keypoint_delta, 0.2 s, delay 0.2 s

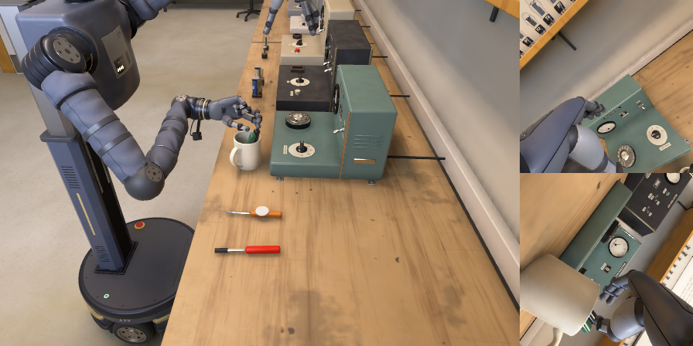R -31 526 920, 65 4 -76, 76 -1 65, 26, tips 16 27 124, 23 68 125, 6 68 126, -10 40 59, -21 40 53. L 72 275 963, 0 100 0, -100 0 8, 96, tips 15 12 123, 21 -106 124, 4 -106 125, -13 -107 122, -28 -104 102. Camera 655, -1 60 80, 100 1 0

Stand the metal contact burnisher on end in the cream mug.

R488466514491499492510499509t500493500i500506500m500506500r500500505l500499504 L500500500
